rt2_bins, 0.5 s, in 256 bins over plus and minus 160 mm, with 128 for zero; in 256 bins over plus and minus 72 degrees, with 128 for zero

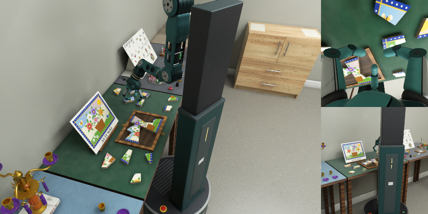R 372 39 82, 0 1 -100, -37 -93 0, 46, tips 0 -31 136, 27 15 136, -27 16 137. Base. Camera -591 751 952, 56 -55 -62, -69 -72 2

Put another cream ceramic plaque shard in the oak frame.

0 214 62 142 128 128 89 176 128 128 128 128 128 128 128 128 128 128 128 128
